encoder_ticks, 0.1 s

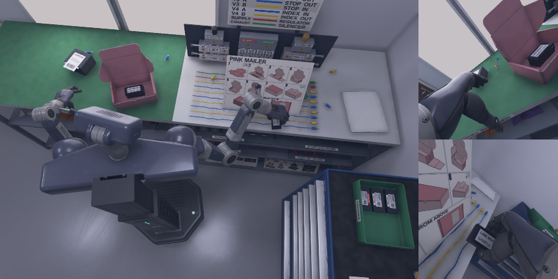R joints 82 45 -25 98 -10 -101 33, 245 -682 965, -2 -17 -98, -11 -98 17, 41, tips 15 15 124, 21 71 125, 4 71 125, -13 70 122, -27 66 109. L joints 49 34 -15 122 44 -104 -13, 448 311 989, 26 -6 -96, -94 20 -27, 96, tips 14 12 123, 21 -106 124, 4 -106 125, -12 -107 122, -28 -103 103. Torso joints 521. Base. Camera -317 -285 2140, 38 -4 -92, -12 -99 -1
2977,2563,1766,3161,1933,893,2426,41,15,15,124,21,71,125,4,71,125,-13,70,122,-27,66,109,2602,2437,1879,3432,2551,862,1896,96,14,12,123,21,-106,124,4,-106,125,-12,-107,122,-28,-103,103,521,0,0,2048

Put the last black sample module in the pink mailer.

2978,2563,1767,3160,1934,894,2425,26,16,34,121,21,61,123,4,66,123,-13,68,121,-27,67,109,2601,2437,1878,3435,2550,861,1898,96,15,11,123,21,-106,124,4,-106,125,-13,-107,122,-28,-104,102,521,5,27,2047
